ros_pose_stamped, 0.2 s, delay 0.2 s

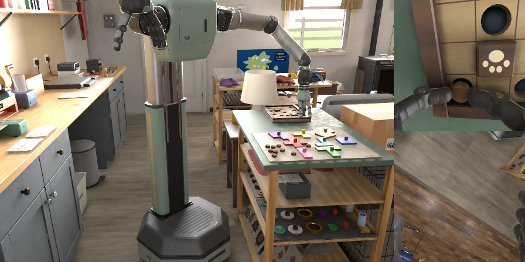R 430 -505 1295, 0 0 -100, 0 100 0, 126, tips 0 -75 145, 23 74 147, 0 74 147, -23 74 147. L 369 611 814, 9 -10 -99, -64 76 -14, 16, tips 0 18 129, 23 -95 136, 0 -15 131, -23 -96 134. Base. Camera 1276 -1068 1365, -69 64 -33, 69 73 -2
right_pose: {position: {x: 0.4298, y: -0.5047, z: 1.2949}, orientation: {x: 0.000, y: -1.000, z: 0.000, w: 0.001}}
right_gripper: {position: 0.1261}
right_thumb: {thumb_x: 0.0000, thumb_y: -0.0753, thumb_z: 0.1451}
right_index: {index_x: 0.0230, index_y: 0.0736, index_z: 0.1467}
right_middle: {middle_x: 0.0000, middle_y: 0.0736, middle_z: 0.1467}
right_ring: {ring_x: -0.0230, ring_y: 0.0736, ring_z: 0.1467}
left_pose: {position: {x: 0.3691, y: 0.6111, z: 0.8143}, orientation: {x: -0.344, y: 0.936, z: -0.064, w: 0.025}}
left_gripper: {position: 0.0160}
left_thumb: {thumb_x: 0.0000, thumb_y: 0.0185, thumb_z: 0.1290}
left_index: {index_x: 0.0230, index_y: -0.0947, index_z: 0.1358}
left_middle: {middle_x: 0.0000, middle_y: -0.0152, middle_z: 0.1313}
left_ring: {ring_x: -0.0230, ring_y: -0.0964, ring_z: 0.1343}
base: {forward: 0.0000, left: 0.0000, turn_left: 0.000}

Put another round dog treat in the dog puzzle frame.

right_pose: {position: {x: 0.4301, y: -0.5045, z: 1.2949}, orientation: {x: 0.000, y: -1.000, z: -0.001, w: 0.001}}
left_pose: {position: {x: 0.3694, y: 0.6109, z: 0.8140}, orientation: {x: -0.344, y: 0.936, z: -0.064, w: 0.025}}
left_gripper: {position: 0.0176}
left_thumb: {thumb_x: 0.0000, thumb_y: 0.0195, thumb_z: 0.1290}
left_index: {index_x: 0.0230, index_y: -0.0947, index_z: 0.1364}
left_middle: {middle_x: 0.0000, middle_y: -0.0162, middle_z: 0.1312}
left_ring: {ring_x: -0.0230, ring_y: -0.0960, ring_z: 0.1347}
base: {forward: -0.0001, left: 0.0000, turn_left: 0.000}
